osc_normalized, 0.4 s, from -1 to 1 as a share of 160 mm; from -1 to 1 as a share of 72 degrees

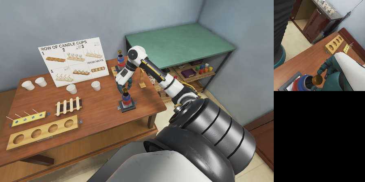R 401 -315 177, 0 0 -100, 11 99 0, 17, tips 15 24 124, 15 70 126, 6 43 74, -10 40 66, -21 39 59. Base. Head -45 52. Camera 44 -59 721, 44 -43 -79, -70 -71 0

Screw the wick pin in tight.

[0.010, 0.001, -0.003, 0.002, -0.001, -0.030, 0.81, -0.001, 0.031, 0.000, 0.001, -0.037, 0.000, 0.000, 0.000, 0.000, 0.000, 0.000, 0.000, 0.000, 0.000, 0.000, 0.000, 0.000, 0.000, 0.000, 0.000]
